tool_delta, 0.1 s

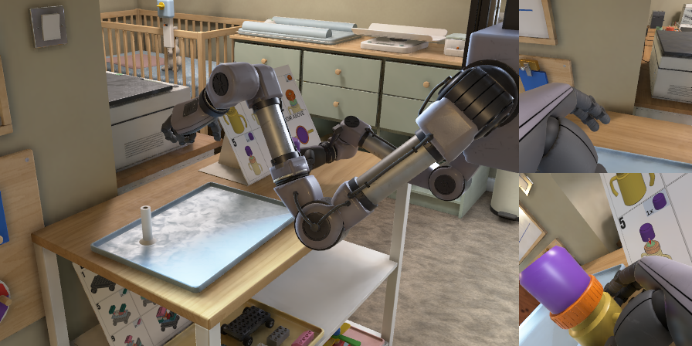R 89 574 1417, -37 28 -89, -92 -1 38, 55, tips 15 13 124, 24 83 126, 5 83 125, -14 82 122, -34 76 110. L -140 390 1184, 5 82 57, 100 0 -10, 81, tips 15 1 124, 25 -94 126, 5 -95 126, -11 -40 66, -27 -37 60. Base. Camera 631, 0 38 93, 100 -1 0

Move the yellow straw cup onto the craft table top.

R500500500500500500508t500495500i501505500m500506500r499506500l499507500 L500500500t500500500i500500500m500500500r500500500l500500500 B500500500
